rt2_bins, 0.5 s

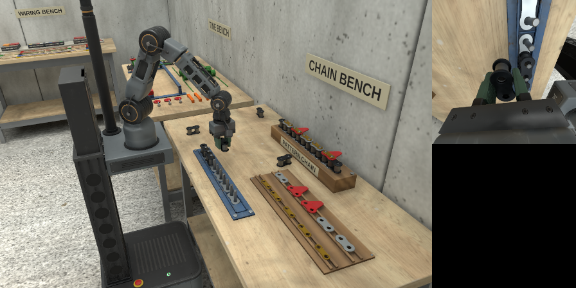R 368 -231 100, 0 0 -100, -99 -11 0, 32. Base. Camera -35 -1404 770, 27 84 -47, 95 -32 -4

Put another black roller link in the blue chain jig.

0 91 87 120 127 128 108 197 128 128 128
